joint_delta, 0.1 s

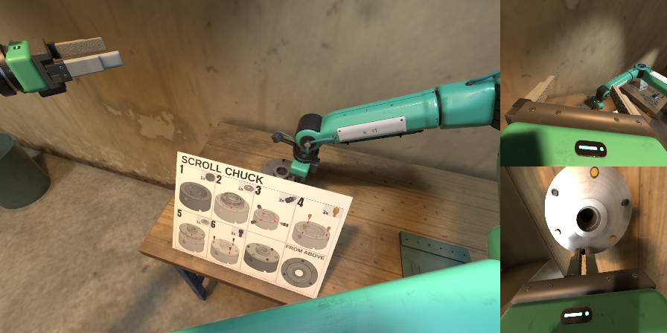R joints 95 46 -122 106 -96 61 6, 540 -250 84, 0 0 -100, 82 -58 0, 9. L joints 52 54 -31 119 -77 39 -9, 577 150 509, 43 -90 -7, -89 -44 14, 110. Torso joints 720. Base. Camera 131 -15 687, 63 -12 -76, -19 -98 0

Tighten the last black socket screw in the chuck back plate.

R485504515498491502793491 L494501500501501497495500 T504 B500500500
